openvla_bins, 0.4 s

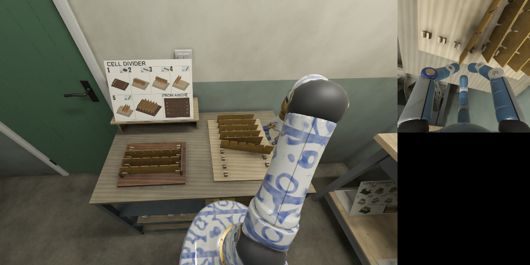R 367 36 783, 0 66 75, 16 -74 65, 20, tips 0 -18 147, 15 9 146, -16 9 146. Base. Head -3 49. Camera 741, 0 -66 -75

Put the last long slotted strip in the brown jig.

126 139 142 128 128 128 36 128 128 128 128 128 128 128 128 128 128 128 128 128 128
